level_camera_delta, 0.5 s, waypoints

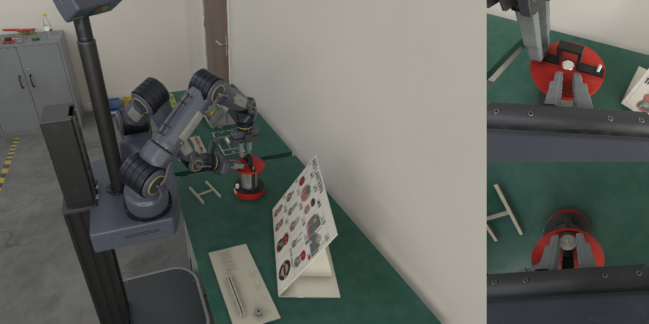R 0 822 1371, 0 100 1, 92 0 38, 23. L -24 829 1296, 76 41 50, 55 -1 -83, 14. Base. Camera 983, -1 53 85, 100 1 0

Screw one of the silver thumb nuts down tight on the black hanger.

R500501500499500499515 L499505500499500502500 B500500500
